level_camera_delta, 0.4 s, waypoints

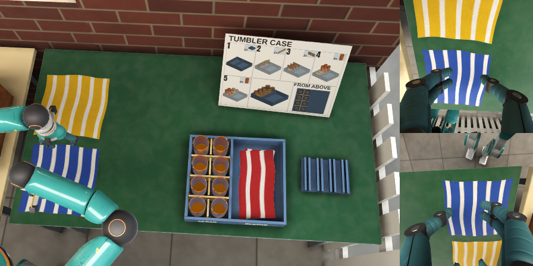R -484 1318 267, 0 100 -1, -100 0 5, 50, tips 0 -34 145, 12 33 147, -12 33 147. L -475 1321 439, 0 100 0, 100 0 -5, 50, tips 0 34 146, 12 -33 147, -12 -33 147. Base. Camera 1461, -1 94 34, 100 1 0

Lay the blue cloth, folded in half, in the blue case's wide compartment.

R458594498500500502501t500500500i500500500m500500500 L463592497501501502501t500500500i500500500m500500500 B500500500
